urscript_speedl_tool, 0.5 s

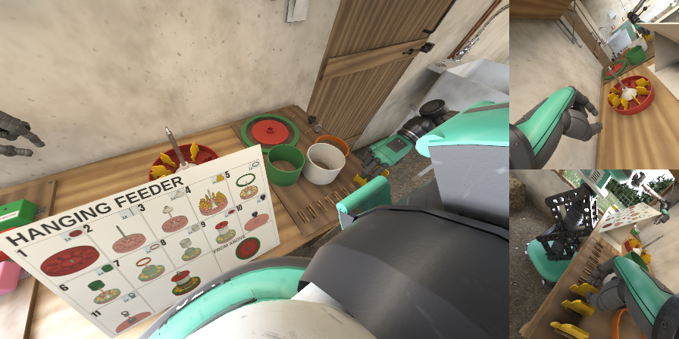R 388 444 316, -9 99 -6, -88 -11 -47, 14, tips 15 32 124, 24 61 126, 6 62 125, -10 40 66, -21 39 60. L -475 277 259, 25 94 23, -70 34 -62, 5, tips 15 -33 125, 16 -61 126, 6 -44 75, -10 -40 66, -22 -39 60. Base. Head -31 50. Camera 517, 2 80 60, 100 -3 0

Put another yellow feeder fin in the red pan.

speedl(in_tool([0.000, -0.001, 0.006, 0.00, 0.00, 0.00]), a=5) # right
rq_move(254) # right
set_thumb([0.000, 0.005, 0.000]) # right
set_index([0.000, -0.009, 0.000]) # right
set_middle([0.000, -0.010, 0.000]) # right
set_ring([0.000, 0.000, 0.000]) # right
set_little([0.000, 0.000, 0.000]) # right
speedl(in_tool([0.000, 0.000, 0.000, 0.00, 0.00, 0.00]), a=5) # left
rq_move(243) # left
set_thumb([0.000, 0.000, 0.000]) # left
set_index([0.000, 0.000, 0.000]) # left
set_middle([0.000, 0.000, 0.000]) # left
set_ring([0.000, 0.000, 0.000]) # left
set_little([0.000, 0.000, 0.000]) # left
set_base([0.000, 0.000, 0.000])
set_head([0.00, 0.00])
